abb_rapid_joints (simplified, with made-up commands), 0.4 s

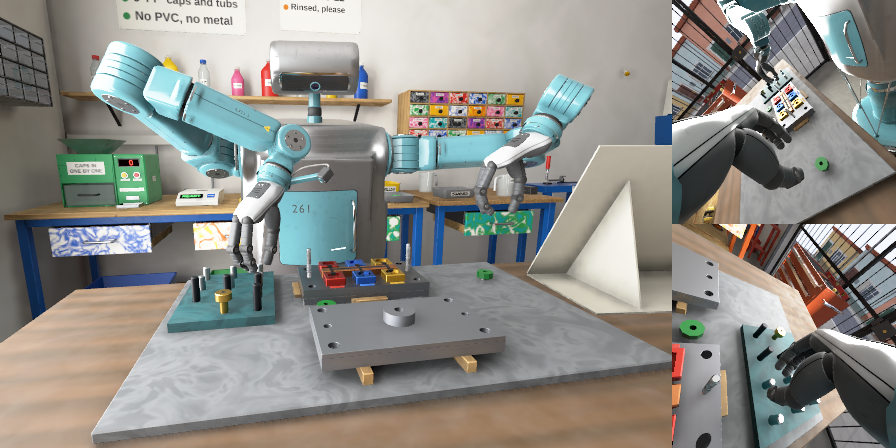R joints 129 24 -112 132 83 -97 148, 415 -141 951, 0 1 -100, 71 -71 0, 26, tips 15 27 124, 23 68 125, 6 68 125. L joints 106 75 -77 105 126 -84 -51, 429 306 1035, 0 0 -100, -9 100 0, 41, tips 15 -18 124, 23 -74 126, 7 -74 125. Torso joints 232. Base. Camera 1033 -118 1136, -96 18 -19, 18 98 0
T_ROB_R: MoveAbsJ [128.7,23.6,-112.1,131.5,83.0,-97.3,148.4], v10, fine, tool0;
T_ROB_R: g_MoveTo 26.1;
T_ROB_R: Set_thumb [14.8,26.5,124.2];
T_ROB_R: Set_index [23.4,67.6,125.1];
T_ROB_R: Set_middle [6.5,67.6,124.9];
T_ROB_L: MoveAbsJ [105.9,75.0,-76.6,105.0,125.6,-83.9,-51.1], v10, fine, tool0;
T_ROB_L: g_MoveTo 40.9;
T_ROB_L: Set_thumb [15.3,-18.5,124.3];
T_ROB_L: Set_index [23.4,-74.5,125.6];
T_ROB_L: Set_middle [6.8,-74.3,125.1];
Set_torso [232.1];
Set_base [0.0,0.0,0.0];

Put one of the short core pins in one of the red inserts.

T_ROB_R: MoveAbsJ [125.9,22.6,-114.4,131.6,79.6,-96.6,150.5], v60, fine, tool0;
T_ROB_R: g_MoveTo 26.3;
T_ROB_R: Set_thumb [14.9,26.3,124.2];
T_ROB_R: Set_index [23.3,66.9,125.5];
T_ROB_R: Set_middle [6.5,67.7,124.9];
T_ROB_L: Set_thumb [14.6,-17.7,124.3];
T_ROB_L: Set_index [23.4,-74.4,125.6];
T_ROB_L: Set_middle [6.8,-74.4,125.1];
Set_base [0.1,0.0,0.0];
